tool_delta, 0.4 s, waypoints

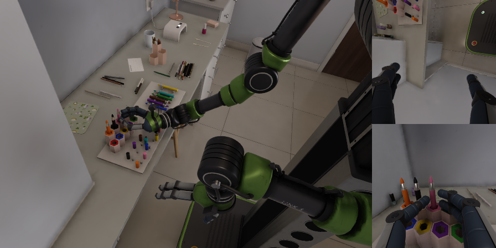R -171 682 620, -99 1 15, 15 0 99, 15, tips 0 -17 146, 12 16 147, -12 16 146. L 60 579 235, -45 88 15, 84 47 -27, 126, tips 0 75 145, 12 -74 147, -12 -74 147. Base. Camera 785, 8 75 66, 99 -11 0

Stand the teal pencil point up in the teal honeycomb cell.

R523575444499449507498t500501500i500499500m500498500 L500501499 B500500500
